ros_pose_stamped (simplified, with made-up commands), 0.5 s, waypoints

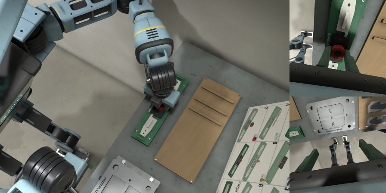R 429 -47 258, 0 0 -100, 0 -100 0, 110. L 474 332 32, 1 0 -100, 100 -6 1, 35. Base. Camera 653 -46 1044, -22 34 -91, 87 48 -3
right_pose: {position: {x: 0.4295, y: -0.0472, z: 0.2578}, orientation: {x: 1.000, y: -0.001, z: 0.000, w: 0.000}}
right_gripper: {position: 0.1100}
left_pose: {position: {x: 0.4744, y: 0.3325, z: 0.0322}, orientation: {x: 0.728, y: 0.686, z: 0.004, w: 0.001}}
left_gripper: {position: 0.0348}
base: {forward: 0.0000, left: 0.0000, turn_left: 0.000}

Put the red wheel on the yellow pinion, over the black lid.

right_pose: {position: {x: 0.4296, y: -0.0472, z: 0.2577}, orientation: {x: 1.000, y: -0.001, z: 0.000, w: 0.000}}
left_pose: {position: {x: 0.4744, y: 0.3324, z: 0.0312}, orientation: {x: 0.728, y: 0.686, z: 0.004, w: 0.001}}
left_gripper: {position: 0.0498}
